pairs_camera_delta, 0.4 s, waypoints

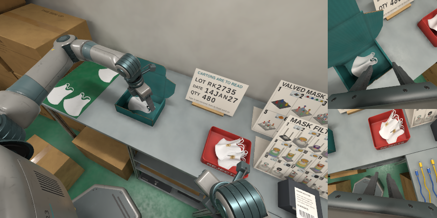R 143 281 540, -1 38 92, 68 68 -27, 31. L -81 -26 780, 18 50 85, 63 60 -49, 73. Base. Camera 750, 7 -60 -80

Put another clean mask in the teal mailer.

R: position x=+0 y=+0 z=+0 | L: position x=-136 y=-54 z=+28 rotation rx=-4.4 ry=-10.5 rz=-5.3 grip=+3 | base forward=+0 left=+0 turn_left=+0.0
